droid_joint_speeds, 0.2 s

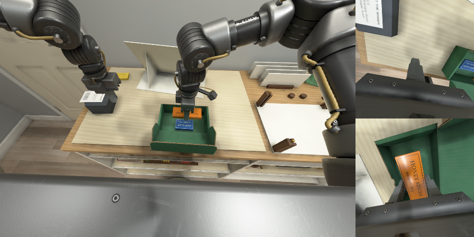R joints 107 3 -106 108 -71 12 107, 439 -23 132, 0 -1 -100, -100 3 0, 49. L joints 122 39 -124 119 -67 16 -14, 467 289 173, 0 0 -100, 0 -100 0, 0. Torso joints 748. Base. Head 2 57. Camera 120 4 579, 54 2 -84, 4 -100 0

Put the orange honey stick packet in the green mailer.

[0.01, -0.03, -0.01, 0.00, 0.01, -0.02, 0.04, 0.57, 0.00, -0.01, 0.00, -0.01, 0.00, 0.01, 0.00, 1.00, -0.002, 0.000, 0.000, 0.00, 0.00, 0.00]
